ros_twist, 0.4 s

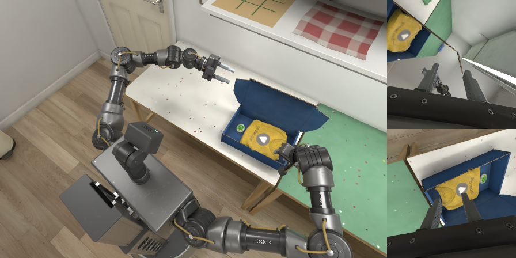R 522 -331 194, 26 36 -90, -16 93 33, 40. L 654 63 303, 33 -93 -18, 40 -3 91, 49. Base. Camera -6 -312 1060, 37 35 -86, 67 -74 -1

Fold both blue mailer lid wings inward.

right_twist: {linear: {x: 0.069, y: -0.056, z: 0.024}, angular: {x: 0.02, y: -0.36, z: 0.42}}
right_gripper: {position: 0.043}
left_twist: {linear: {x: 0.007, y: 0.033, z: -0.009}, angular: {x: 0.06, y: 0.50, z: 0.18}}
left_gripper: {position: 0.049}
cmd_vel: {linear: {x: 0.000, y: 0.000}, angular: {z: 0.000}}
